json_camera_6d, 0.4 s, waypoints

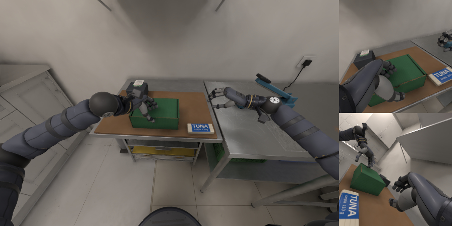R 211 -49 556, -67 26 69, -60 -75 -29, 26, tips 15 26 124, 21 68 125, 4 67 125, -12 68 122, -28 70 109. L -71 0 512, 50 56 66, -5 78 -63, 65, tips 15 -7 125, 21 -87 126, 4 -87 125, -13 -81 122, -27 -90 109. Base. Head -3 43. Camera 1273, 0 -73 -68
{"right": {"position": [0.211, -0.049, 0.556], "rotation": [-0.440, 0.611, -0.659, -0.597, -0.747, -0.293], "gripper": 0.026, "thumb": [0.015, 0.026, 0.124], "index": [0.021, 0.068, 0.125], "middle": [0.004, 0.067, 0.125], "ring": [-0.012, 0.068, 0.122], "little": [-0.028, 0.070, 0.109]}, "left": {"position": [-0.071, 0.000, 0.512], "rotation": [0.862, -0.283, -0.421, -0.051, 0.777, -0.628], "gripper": 0.065, "thumb": [0.015, -0.007, 0.125], "index": [0.021, -0.087, 0.126], "middle": [0.004, -0.087, 0.125], "ring": [-0.013, -0.081, 0.122], "little": [-0.027, -0.090, 0.109]}, "base": [0.000, 0.000, 0.000], "head": [-0.061, 0.750]}

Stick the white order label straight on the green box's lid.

{"right": {"position": [0.211, -0.082, 0.526], "rotation": [-0.440, 0.610, -0.659, -0.597, -0.747, -0.293], "gripper": 0.026, "thumb": [0.015, 0.027, 0.124], "index": [0.021, 0.068, 0.125], "middle": [0.004, 0.067, 0.125], "ring": [-0.012, 0.068, 0.122], "little": [-0.027, 0.070, 0.109]}, "left": {"position": [-0.071, -0.032, 0.482], "rotation": [0.862, -0.283, -0.421, -0.050, 0.778, -0.626], "gripper": 0.065, "thumb": [0.015, -0.006, 0.125], "index": [0.021, -0.087, 0.126], "middle": [0.004, -0.087, 0.125], "ring": [-0.013, -0.086, 0.122], "little": [-0.027, -0.090, 0.109]}, "base": [0.000, 0.000, 0.000], "head": [-0.053, 0.752]}
